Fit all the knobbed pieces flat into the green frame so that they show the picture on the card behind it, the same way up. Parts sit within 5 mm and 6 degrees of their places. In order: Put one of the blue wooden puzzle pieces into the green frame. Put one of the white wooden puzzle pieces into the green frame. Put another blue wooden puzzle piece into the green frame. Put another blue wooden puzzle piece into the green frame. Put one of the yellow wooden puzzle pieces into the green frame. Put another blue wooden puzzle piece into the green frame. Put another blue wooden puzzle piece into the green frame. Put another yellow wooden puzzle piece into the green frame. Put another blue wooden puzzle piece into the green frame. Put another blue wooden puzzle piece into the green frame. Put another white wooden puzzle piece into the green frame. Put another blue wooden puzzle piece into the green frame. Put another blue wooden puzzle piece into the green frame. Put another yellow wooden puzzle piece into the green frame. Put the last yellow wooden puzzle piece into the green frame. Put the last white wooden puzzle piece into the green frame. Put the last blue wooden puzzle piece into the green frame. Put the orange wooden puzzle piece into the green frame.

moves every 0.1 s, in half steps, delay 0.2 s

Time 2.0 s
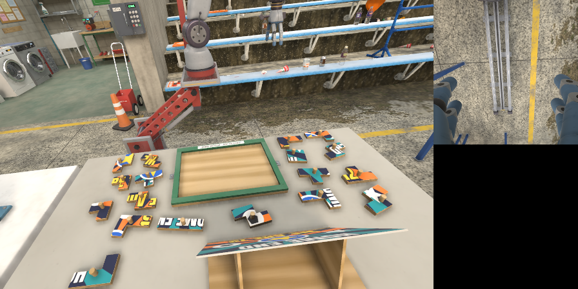C537 R576558570501600500494501600126t518426647i518574647m482574647r482426647e506436549

hold
B500500496
B502500487
B504500474
B505500461
B506501449
B508501438
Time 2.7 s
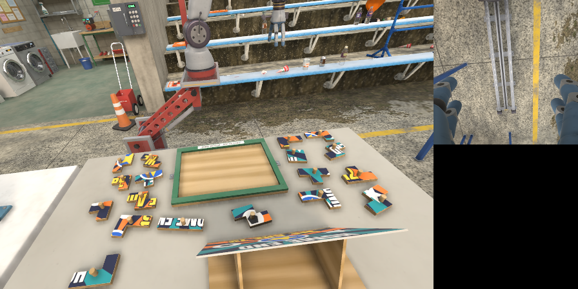C537 R579558562501600499499501600126t518426647i518574647m482574647r482426647e507436546

B509501430
B510501424
B509502421
B509503419
B509503421
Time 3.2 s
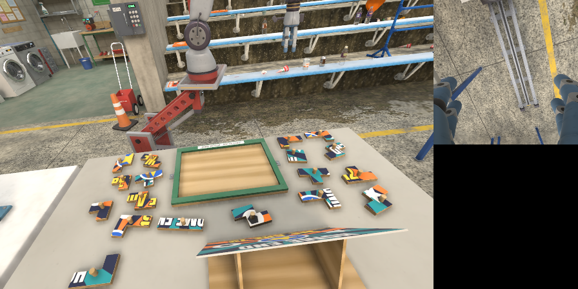C537 R585558523500600500522500598126t518426647i518574647m482574647r482426647e511436525

B508503424
B507504431
B506503439
B505503449
B503503461
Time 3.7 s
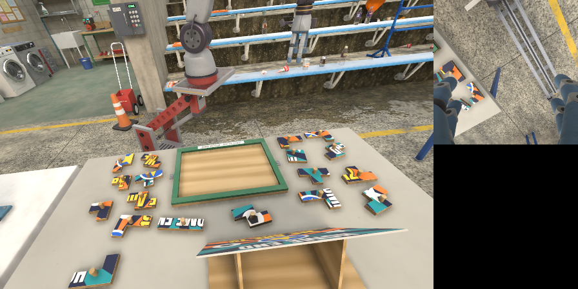C537 R581558483500600500545500589126t518426647i518574647m482574647r482426647e510436500

B502502474
B501500488
hold
hold
hold
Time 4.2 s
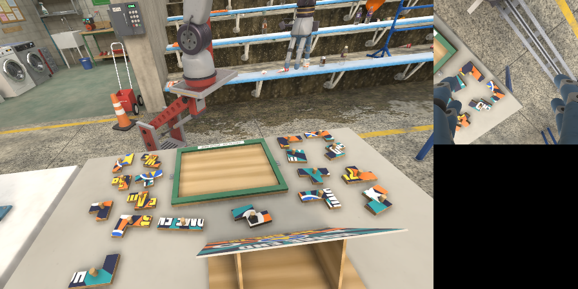C537 R575558463500600500556500583126t518426647i518574647m482574647r482426647e507436490

hold
R497498482
R493496462501502502500
R487494436503502503500
R484492420504502505500
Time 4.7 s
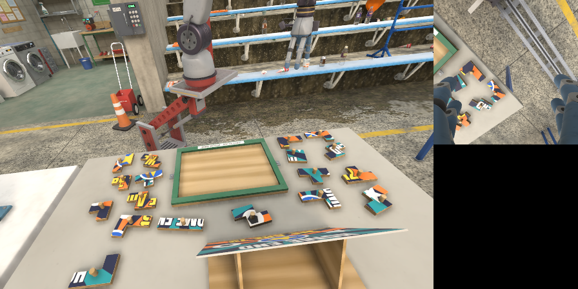C537 R575558461500600499556501583126t518426647i518574647m482574647r482426647e507436490

R479490403505504507500
R479488396503504507500
R477488392502504506500
R477490392504504505500
R479490392504504505500
